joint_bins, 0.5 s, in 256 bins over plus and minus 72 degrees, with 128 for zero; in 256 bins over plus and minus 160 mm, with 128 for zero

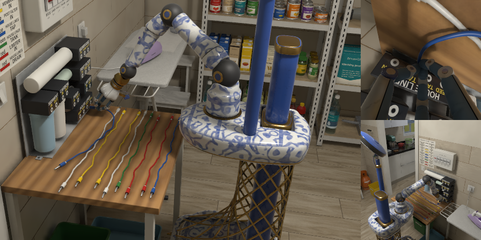R joints 32 54 20 103 9 -9 -125, 651 -132 49, 60 0 -80, -1 100 -1, 1, tips 0 -8 144, 12 -3 148, 4 2 143. Torso joints 583. Base. Camera -38 1747 1075, 13 -87 -48, -98 -18 4

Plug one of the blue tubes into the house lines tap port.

128 128 128 128 128 128 128 63 128 106 136 161 150 144 98 145 142 128 128 128 128
